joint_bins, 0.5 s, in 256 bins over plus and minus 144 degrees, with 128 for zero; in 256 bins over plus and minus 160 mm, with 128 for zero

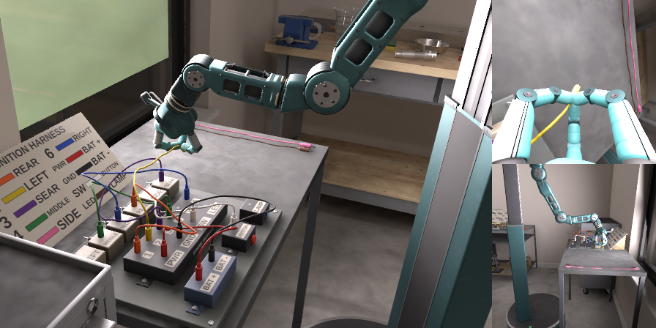R joints 16 21 77 -5 -63 138, 521 -215 870, -11 -50 -86, -94 -23 26, 1, tips 0 -10 137, 5 3 137, -10 5 137. Torso joints 760. Base. Camera 494 888 1397, -11 -88 -46, -99 9 6

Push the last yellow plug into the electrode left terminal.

124 134 140 135 108 129 0 128 134 123 120 124 120 136 123 121 128 128 128 128
